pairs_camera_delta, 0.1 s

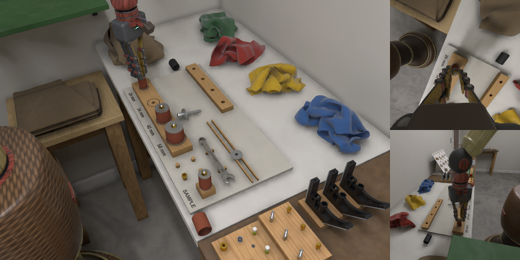R -173 -188 1087, 8 72 69, 60 -59 54, 20. Base. Camera 705, -7 -72 -69

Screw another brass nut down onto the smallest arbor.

position x=+1 y=+0 z=+1 rotation rx=-2.1 ry=-19.8 rz=-19.0 | base forward=+0 left=+0 turn_left=+0.0
